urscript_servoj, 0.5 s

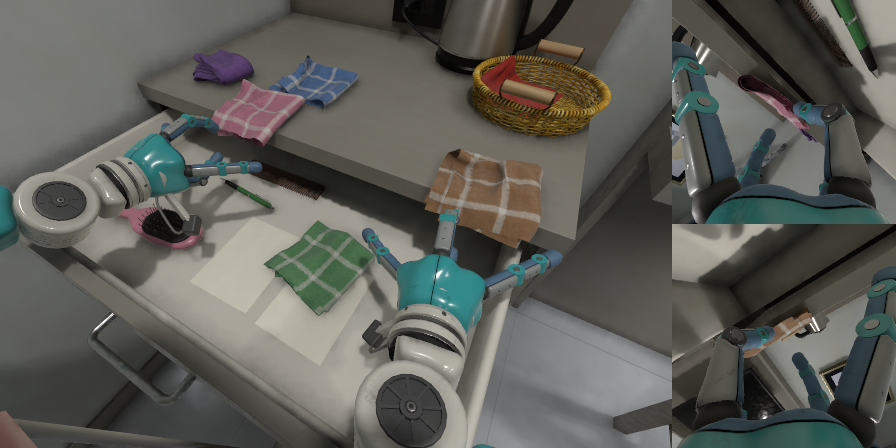R joints 17 -1 -72 75 -70 -66 82, 406 48 126, 98 13 -17, 13 27 95, 32, tips 0 -23 123, 96 0 109, 0 23 123, -96 0 108. L joints -20 39 -18 99 82 20 -47, 400 417 125, 98 0 -18, -18 0 -98, 33, tips 0 23 123, 96 0 109, 0 -23 123, -93 0 111. Torso joints 451. Base. Head 31 49. Camera 143 41 411, 56 34 -75, 52 -85 0
servoj([0.2900, -0.0142, -1.2613, 1.3125, -1.2148, -1.1505, 1.4327]) # right
rq_move(190) # right
set_thumb([0.000, -0.023, 0.123]) # right
set_index([0.096, 0.000, 0.109]) # right
set_middle([0.000, 0.023, 0.123]) # right
set_ring([-0.096, 0.000, 0.108]) # right
servoj([-0.3435, 0.6813, -0.3172, 1.7261, 1.4283, 0.3456, -0.8135]) # left
rq_move(188) # left
set_thumb([0.000, 0.023, 0.123]) # left
set_index([0.096, 0.000, 0.109]) # left
set_middle([0.000, -0.023, 0.123]) # left
set_ring([-0.093, 0.000, 0.111]) # left
set_torso([0.451])
set_base([0.000, 0.000, 0.0000])
set_head([0.5480, 0.8490])

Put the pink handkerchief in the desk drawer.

servoj([0.3115, -0.0371, -1.2479, 1.2512, -1.2156, -1.1306, 1.4626]) # right
rq_move(188) # right
set_index([0.096, 0.000, 0.108]) # right
set_ring([-0.096, 0.000, 0.109]) # right
servoj([-0.2980, 0.7028, -0.3537, 1.6664, 1.3756, 0.3810, -0.7238]) # left
rq_move(187) # left
set_thumb([0.000, 0.024, 0.123]) # left
set_index([0.097, 0.000, 0.109]) # left
set_middle([0.000, -0.024, 0.123]) # left
set_ring([-0.096, 0.000, 0.108]) # left
set_base([0.000, 0.000, 0.0001])
set_head([0.5460, 0.8463])
